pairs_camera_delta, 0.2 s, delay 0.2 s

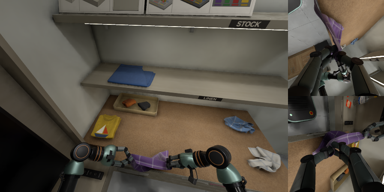R 123 337 538, -66 49 57, -74 -56 -38, 0, tips 0 -15 143, 12 -3 144, -12 -4 145. L -74 317 561, 80 37 47, 22 -92 34, 0, tips 0 1 144, 12 -3 148, -12 -1 146. Base. Head 0 42. Camera 1619, 0 -74 -67

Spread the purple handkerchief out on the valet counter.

R: position x=-4 y=+20 z=-21 rotation rx=-0.2 ry=-0.1 rz=+2.3 thumb thumb_x=+0 thumb_y=+18 thumb_z=-9 index index_x=+0 index_y=-14 index_z=-8 middle middle_x=+0 middle_y=-15 middle_z=-10 | L: position x=-3 y=+18 z=-19 rotation rx=+0.0 ry=+0.9 rz=+0.8 thumb thumb_x=+0 thumb_y=-23 thumb_z=-15 index index_x=+0 index_y=+23 index_z=-13 middle middle_x=+0 middle_y=+19 middle_z=-11 | base forward=+0 left=+0 turn_left=+0.0
